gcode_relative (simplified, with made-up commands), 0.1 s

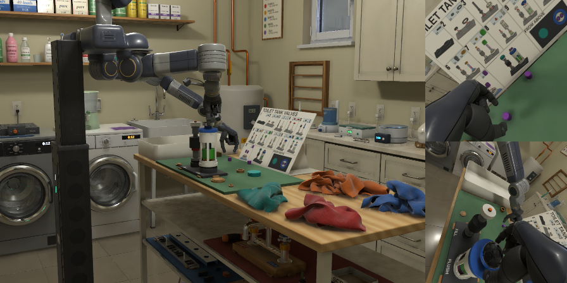R 442 -80 238, 0 -1 -100, 45 89 -1, 38, tips 15 11 125, 15 83 126, 7 44 73, -10 40 63, -21 38 58. L 670 138 69, 0 0 -100, -98 19 0, 21, tips 15 -21 124, 15 -72 125, 6 -43 74, -10 -40 66, -22 -39 60. Base. Camera -468 -1840 451, 46 87 -15, 88 -47 0

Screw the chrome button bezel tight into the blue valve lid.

T1 G91 G1 X-0.4 Y-0.2 Z0.4 A-0.4 B0.0 C8.7 S37.1
